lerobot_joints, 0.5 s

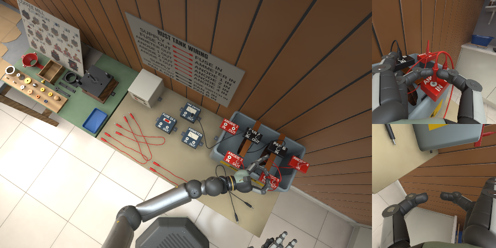R joints 29 46 -90 110 53 -41 44, 550 -152 892, 91 13 -40, 40 0 92, 22, tips 0 -21 129, 23 101 131, 0 19 131, -23 100 131. L joints 13 21 -23 95 -14 -4 117, 694 68 1033, 82 -57 -2, -57 -82 1, 4, tips 0 13 129, 23 -78 145, 0 -8 131, -23 -77 145. Torso joints 821. Base. Camera 431 277 1969, 18 19 -96, 71 -70 -1
{"right_j1.pos": 28.9, "right_j2.pos": 45.8, "right_j3.pos": -89.8, "right_j4.pos": 109.9, "right_j5.pos": 52.5, "right_j6.pos": -40.6, "right_j7.pos": 44.1, "right_grip.pos": 18, "right_thumb_x.pos": 0.0, "right_thumb_y.pos": -20.5, "right_thumb_z.pos": 129.3, "right_index_x.pos": 23.0, "right_index_y.pos": 101.1, "right_index_z.pos": 130.6, "right_middle_x.pos": 0.0, "right_middle_y.pos": 19.3, "right_middle_z.pos": 130.7, "right_ring_x.pos": -23.0, "right_ring_y.pos": 100.4, "right_ring_z.pos": 131.2, "left_j1.pos": 13.5, "left_j2.pos": 21.1, "left_j3.pos": -23.2, "left_j4.pos": 94.5, "left_j5.pos": -14.5, "left_j6.pos": -3.9, "left_j7.pos": 116.7, "left_grip.pos": 3, "left_thumb_x.pos": 0.0, "left_thumb_y.pos": 13.5, "left_thumb_z.pos": 128.9, "left_index_x.pos": 23.0, "left_index_y.pos": -78.2, "left_index_z.pos": 144.9, "left_middle_x.pos": 0.0, "left_middle_y.pos": -8.2, "left_middle_z.pos": 131.1, "left_ring_x.pos": -23.0, "left_ring_y.pos": -77.1, "left_ring_z.pos": 145.3, "t1.pos": 820.6, "forward.pos": 0.0, "left.pos": 0.0, "turn_left.pos": 0.0}

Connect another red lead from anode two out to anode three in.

{"right_j1.pos": 29.0, "right_j2.pos": 45.8, "right_j3.pos": -89.8, "right_j4.pos": 109.8, "right_j5.pos": 52.2, "right_j6.pos": -40.7, "right_j7.pos": 44.3, "right_grip.pos": 18, "right_thumb_x.pos": 0.0, "right_thumb_y.pos": -20.3, "right_thumb_z.pos": 129.2, "right_index_x.pos": 23.0, "right_index_y.pos": 102.9, "right_index_z.pos": 128.8, "right_middle_x.pos": 0.0, "right_middle_y.pos": 19.2, "right_middle_z.pos": 130.8, "right_ring_x.pos": -23.0, "right_ring_y.pos": 103.7, "right_ring_z.pos": 128.0, "left_j1.pos": 13.0, "left_j2.pos": 20.4, "left_j3.pos": -23.4, "left_j4.pos": 91.9, "left_j5.pos": -13.9, "left_j6.pos": -1.1, "left_j7.pos": 115.8, "left_grip.pos": 0, "left_thumb_x.pos": 0.0, "left_thumb_y.pos": -5.4, "left_thumb_z.pos": 115.4, "left_index_x.pos": 23.0, "left_index_y.pos": -77.7, "left_index_z.pos": 145.4, "left_middle_x.pos": 0.0, "left_middle_y.pos": 20.3, "left_middle_z.pos": 106.6, "left_ring_x.pos": -23.0, "left_ring_y.pos": -77.2, "left_ring_z.pos": 145.2, "t1.pos": 820.3, "forward.pos": 0.0, "left.pos": -0.1, "turn_left.pos": 0.0}
